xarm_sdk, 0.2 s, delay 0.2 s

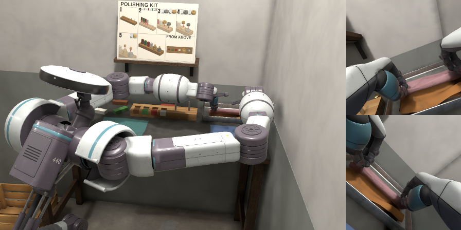R 1012 -399 866, 42 -2 -91, 82 45 36, 0, tips 23 66 149, 29 83 153, 6 75 154. L 951 -226 866, 42 -4 -91, -81 -46 -36, 0, tips 21 -49 153, 29 -64 154, 6 -60 154. Base. Camera -586 -866 1582, 78 46 -43, 52 -85 3
right.set_servo_cartesian([1012.3, -399.2, 865.8, 158.2, 11.7, 114.1])
right.set_gripper_position(0)
right.move_thumb(23.0, 66.4, 148.6)
right.move_index(29.3, 82.7, 153.1)
right.move_middle(5.8, 74.5, 153.6)
left.set_servo_cartesian([950.6, -225.6, 866.2, -158.5, -13.5, -65.4])
left.set_gripper_position(0)
left.move_thumb(21.0, -49.5, 152.8)
left.move_index(29.4, -63.5, 154.3)
left.move_middle(6.0, -60.1, 153.7)
base.move(0.0, 0.0, 0.0)

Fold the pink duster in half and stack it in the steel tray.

right.set_servo_cartesian([1006.2, -401.6, 858.2, 160.1, 11.4, 114.5])
right.move_thumb(23.4, 74.5, 144.7)
right.move_index(29.1, 76.1, 151.4)
right.move_middle(6.1, 70.0, 151.6)
left.set_servo_cartesian([946.1, -226.7, 858.8, -159.7, -13.6, -65.2])
left.move_thumb(23.3, -70.0, 144.8)
left.move_index(29.0, -51.4, 148.9)
left.move_middle(6.6, -54.9, 150.7)
